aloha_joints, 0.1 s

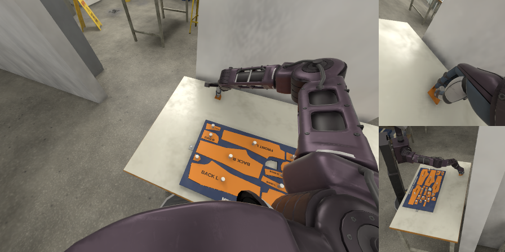R joints 90 39 -122 79 53 -47 85, 618 -240 821, 0 0 -100, 95 -32 0, 5, tips 13 31 104, 20 46 105, 6 50 105, -8 35 51, -17 33 47. Torso joints 633. Base. Camera 120 -12 1340, 53 -7 -85, -14 -99 0
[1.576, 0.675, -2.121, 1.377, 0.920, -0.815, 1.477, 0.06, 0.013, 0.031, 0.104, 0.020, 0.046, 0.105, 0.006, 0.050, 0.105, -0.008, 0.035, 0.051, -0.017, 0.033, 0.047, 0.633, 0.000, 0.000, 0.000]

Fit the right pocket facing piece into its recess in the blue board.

[1.633, 0.732, -2.117, 1.467, 0.935, -0.837, 1.429, 0.00, 0.013, 0.036, 0.103, 0.020, 0.044, 0.105, 0.005, 0.048, 0.104, -0.008, 0.035, 0.051, -0.018, 0.033, 0.047, 0.633, 0.000, 0.000, 0.000]
